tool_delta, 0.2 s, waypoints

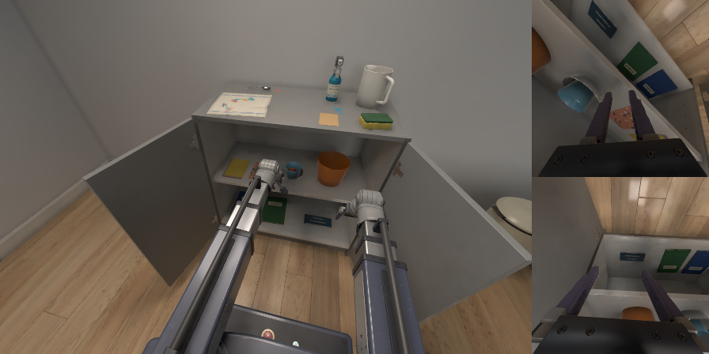R 336 687 510, 11 92 38, -96 0 27, 80. L 50 668 695, 17 84 52, -76 45 -48, 31. Camera 1161, 0 67 75, 100 0 0

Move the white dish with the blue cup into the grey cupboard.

R500500500 L524534487491507500535
